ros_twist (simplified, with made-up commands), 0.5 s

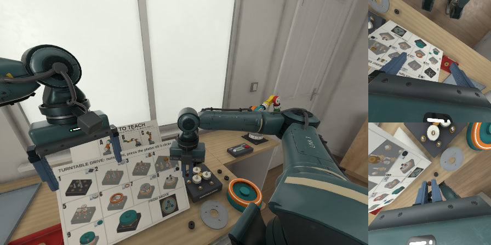R 361 -319 210, 1 0 -100, -74 -67 -1, 11. L 412 -66 356, 0 0 -100, 0 100 0, 110. Base. Camera 97 -64 571, 68 -62 -40, -67 -74 0

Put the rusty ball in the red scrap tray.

right_twist: {linear: {x: 0.000, y: 0.000, z: 0.000}, angular: {x: 0.00, y: 0.00, z: 0.00}}
right_gripper: {position: 0.009}
left_twist: {linear: {x: 0.000, y: 0.000, z: 0.000}, angular: {x: 0.00, y: 0.00, z: 0.00}}
left_gripper: {position: 0.110}
cmd_vel: {linear: {x: 0.049, y: 0.109}, angular: {z: 0.076}}
